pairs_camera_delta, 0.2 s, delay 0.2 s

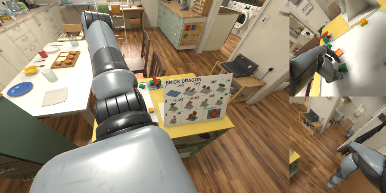R 547 70 194, 0 66 75, 95 -25 21, 96, tips 17 -13 122, 29 106 123, 6 107 125, -18 107 121. L -173 -33 838, -1 67 75, -93 26 -25, 19, tips 16 -22 123, 26 -70 124, 6 -44 65, -13 -42 58. Base. Head 71 49. Camera 1512, 0 -66 -75

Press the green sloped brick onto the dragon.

R: position x=+0 y=+0 z=+0 thumb thumb_x=+0 thumb_y=+0 thumb_z=+0 index index_x=+0 index_y=+0 index_z=+0 middle middle_x=+0 middle_y=+0 middle_z=+0 ring ring_x=+0 ring_y=+0 ring_z=+0 | L: position x=+1 y=-6 z=-6 rotation rx=-0.3 ry=+16.3 rz=+18.0 grip=+7 thumb thumb_x=+0 thumb_y=+4 thumb_z=+0 index index_x=+0 index_y=-5 index_z=+0 middle middle_x=+0 middle_y=+0 middle_z=+9 ring ring_x=+0 ring_y=+2 ring_z=+8 | base forward=+0 left=+0 turn_left=+0.0
